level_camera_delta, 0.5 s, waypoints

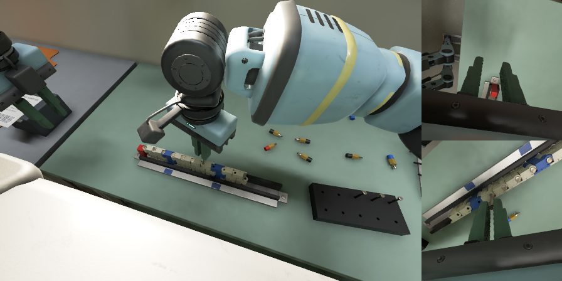R -17 324 204, -1 100 0, -80 0 60, 7. L -326 276 259, 0 100 0, 30 0 95, 26. Base. Head 17 54. Camera 432, 0 81 58, 100 0 0

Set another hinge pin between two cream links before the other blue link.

R500523500500500500515 L500500500 E500499
